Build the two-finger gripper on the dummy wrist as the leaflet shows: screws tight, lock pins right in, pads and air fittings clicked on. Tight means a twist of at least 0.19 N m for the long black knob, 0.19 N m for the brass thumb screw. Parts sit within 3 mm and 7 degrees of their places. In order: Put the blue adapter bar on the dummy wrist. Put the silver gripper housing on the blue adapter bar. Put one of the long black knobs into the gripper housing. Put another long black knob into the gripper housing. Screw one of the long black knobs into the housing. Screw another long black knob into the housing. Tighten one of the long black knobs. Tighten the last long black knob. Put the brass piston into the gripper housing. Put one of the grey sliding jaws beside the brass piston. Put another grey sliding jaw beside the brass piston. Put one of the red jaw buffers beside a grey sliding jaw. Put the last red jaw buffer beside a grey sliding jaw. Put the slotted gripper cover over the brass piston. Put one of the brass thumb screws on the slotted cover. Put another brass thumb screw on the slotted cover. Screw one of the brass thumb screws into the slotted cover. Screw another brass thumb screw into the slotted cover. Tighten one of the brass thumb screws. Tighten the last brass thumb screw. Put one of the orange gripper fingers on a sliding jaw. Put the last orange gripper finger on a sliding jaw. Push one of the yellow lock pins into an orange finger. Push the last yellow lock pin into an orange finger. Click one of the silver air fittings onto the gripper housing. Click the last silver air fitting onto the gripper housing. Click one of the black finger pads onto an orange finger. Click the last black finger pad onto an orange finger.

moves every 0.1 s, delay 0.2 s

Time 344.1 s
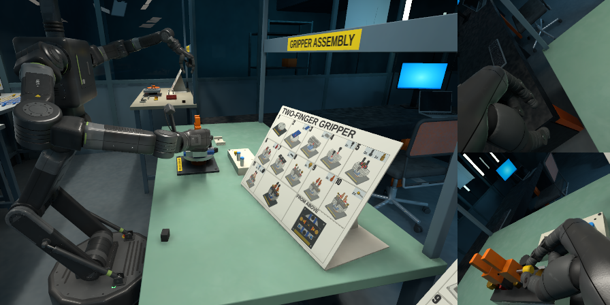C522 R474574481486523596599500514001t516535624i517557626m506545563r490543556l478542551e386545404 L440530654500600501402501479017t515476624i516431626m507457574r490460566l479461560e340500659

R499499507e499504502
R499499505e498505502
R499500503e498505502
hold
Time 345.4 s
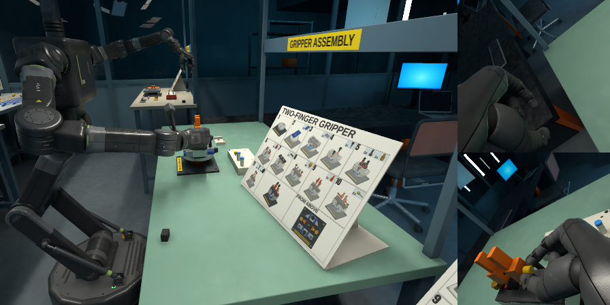C522 R473574485486523596599500514004t516533624i516559626m506545563r490543556l478542551e385550406 L440530654500600501402501479017t515476624i516431626m507457574r490460566l479461560e340500659

R503474502495498500500t500498500i499503500m500501504r500497503e505488495
R510459506488494498500t500493500i499507500m500499505r500498506l501498505e520475497
R519451511481490496500t499496500m500498507r500499504l501499504e534468504
R533458517476487494500m500499504r500500503l501499506e549477522
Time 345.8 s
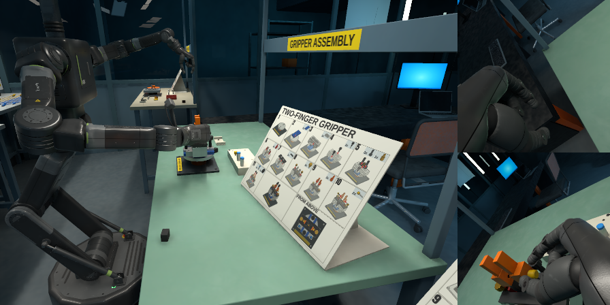C522 R473570485485526595599500515010t516530624i516564626m506546564r490541557l478541551e386548405 L440530654500600501402501479017t515476624i516431626m507457574r490460566l479461560e340500659

R545473523474487493500m500501503r500500502e560486540
R552491528474487492500m500500502r500500502l500499504e564488554
R552505529474487491500m500500502r500500502l500500502e560483561
R545521527475486489500r500500502e549484562
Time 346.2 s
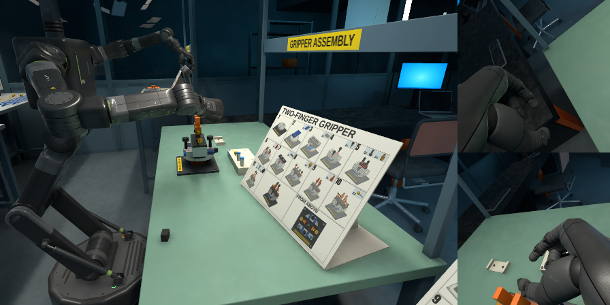C522 R487556492473557578594500533016t515526624i515569626m507545571r490540562l479539558e410538419 L440530654500600501402501479017t515476624i516431626m507457574r490460566l479461560e340500659

R536535523476486488500m500500502r500500502e538487559
R525547517477487486500r500500502
R517552513477487485500
R509554508479487485500m500499501
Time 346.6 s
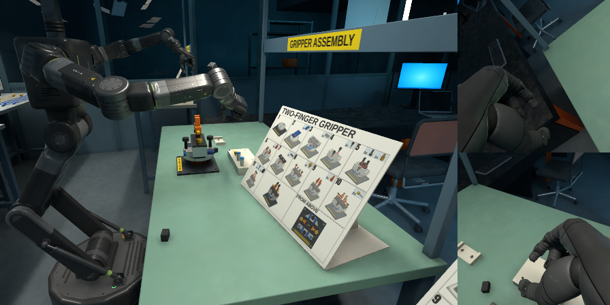C522 R503564501470579553588501548016t515525624i515569626m507544573r490540565l478539559e423534437 L440530654500600501402500479017t515476624i516431626m507457574r490460566l479461560e340500659

R504552505481488486500
R500545502486491489500
R499534501491494492500
R498519499
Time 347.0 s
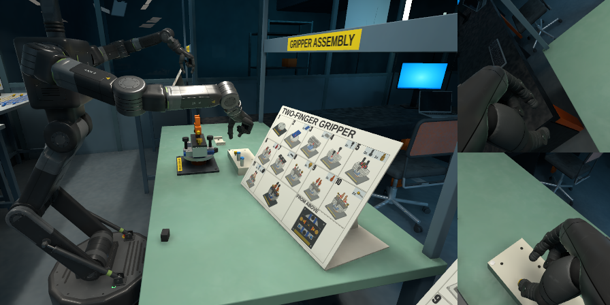C522 R508585504480595524578501563016t515525624i515569626m507543574r490540566l478539560e427536450 L440530654500600501402501479017t515476624i516431626m507457574r490460566l479461560e340500659

R498507499499499498500
R499500499
hold
hold
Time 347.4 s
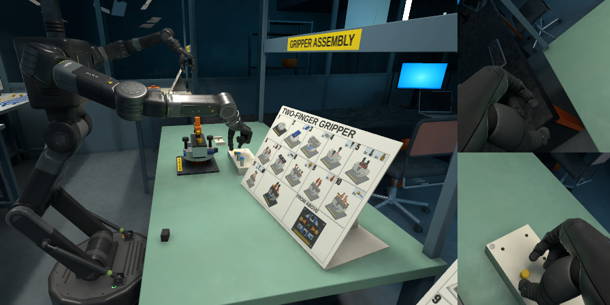C522 R508594504486598515574500567016t515525624i515569626m507543574r490540566l478539560e426539452 L440530654500600501402501479017t515476624i516431626m507457574r490460566l479461560e340500659

R499505499
R499511499501501500500t500503500i499496499
R499513499t500502500i500496499
R499509498t501507499i501492498m500500498r500500499l501500499
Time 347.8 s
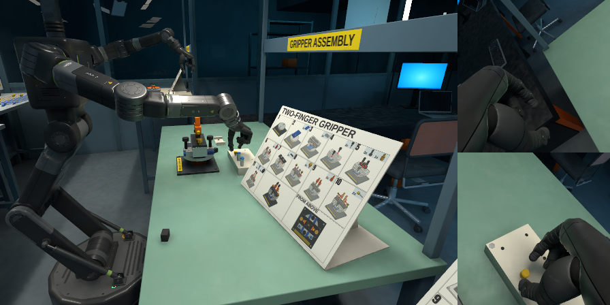C522 R508597504486598515574500567015t515526624i515568626m507543574r490540566l478539560e426540452 L440530654500600501402501479017t515476624i516431626m507457574r490460566l479461560e340500659

R499504498t500503500i500497500m499500500r500501500l501500500
Rt500504499i500497499m499500500
R499499499t499499501i499502501r500500501
Rt500501500i500499500
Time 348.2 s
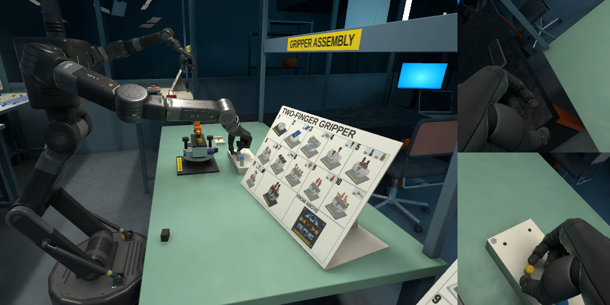C522 R508599504486598516575500566007t515531624i516563625m506543574r490541566l479539559e426541453 L440530654500600501402501479017t515476624i516431626m507457574r490460566l479461560e340500659

Rt501506499i501495499m500501498r500500498l500500498
Rt500504500i500497500m500501501r499500500l500499500
Rt500503501i500498501r500500501
Rt499500500i499501500r500500501l500500501
Rt500508498i501492498m500500498r500500498l500501499
Rt501514495i502486495m500500497r500500497l501500497
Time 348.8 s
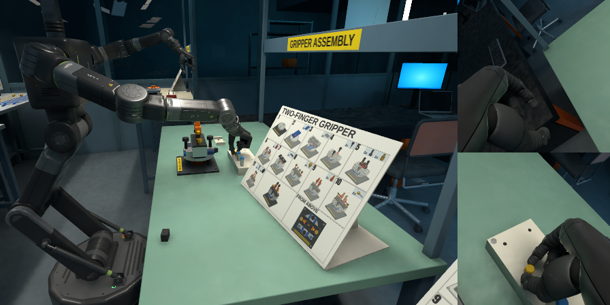C522 R508599504486598516575500566003t515534625i516561625m506544574r490540566l479538559e426541453 L440530654500600501402501479017t515476624i516431626m507457574r490460566l479461560e340500659

Rt502515495i503486495r500500497l501500497
Ri502487495m500500497r500500497
R499497499m500500497r500500497l501500497
R499494499m500500497r500500497
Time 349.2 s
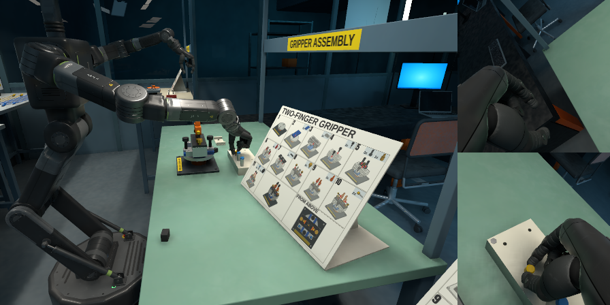C522 R508599504486598516575500566000t515536624i516558625m506544572r490540564l479539557e426541453 L440530654500600501402501479017t515476624i516431626m507457574r490460566l479461560e340500659

R499490499m500500497r500500497l500500498
R499488499m500500497r500501497l500500498
R499483499
R499480499m500500497r500501498l500501498
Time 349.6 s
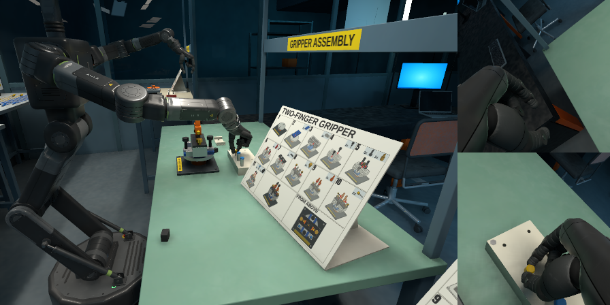C522 R508598504486598516575500566000t515536624i516558625m506544569r490540560l479539554e426541452 L440530654500600501402501479017t515476624i516431626m507457574r490460566l479461560e340500659

R499485499
R499493499
Rm500501497r499501499l500501499
hold
